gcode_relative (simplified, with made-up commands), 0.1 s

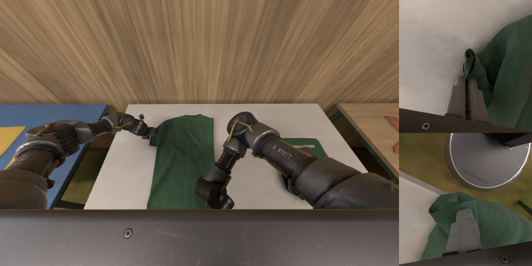R 179 -70 32, 0 0 -100, -65 76 0, 0. L 620 317 17, 40 0 -91, 0 -100 0, 4. Base. Head 0 55. Camera 122 0 750, 57 0 -82, 0 -100 0

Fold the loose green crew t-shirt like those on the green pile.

T1 G91 G1 X0.4 Y0.0 Z4.5 A0.0 B0.0 C0.0 S10.0
T2 G91 G1 X0.5 Y3.4 Z2.0 A0.0 B0.0 C0.0 S3.0
